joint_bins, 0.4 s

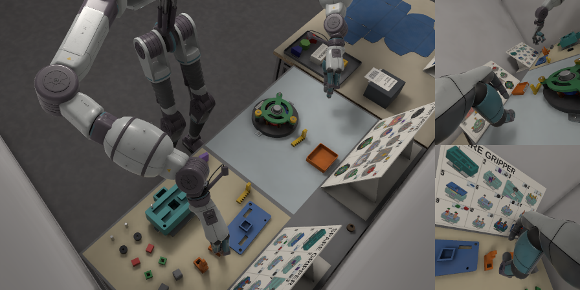R joints 88 61 -93 86 52 -51 59, 796 -477 982, 2 0 -100, 95 -31 2, 20, tips 24 30 134, 26 87 135, 8 54 93. L joints 82 74 -103 113 -46 -1 119, 618 261 969, 35 -32 -88, -65 59 -47, 18, tips 22 -31 153, 23 -85 155, 9 -54 92. Torso joints 553. Base. Camera 1150 -829 2249, -40 38 -83, 66 75 3

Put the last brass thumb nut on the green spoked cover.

124 116 131 84 122 110 164 44 128 128 128 128 128 128 128 128 128 127 128 129 128 128 128 128 40 128 128 128 128 128 128 128 128 128 129 128 128 128
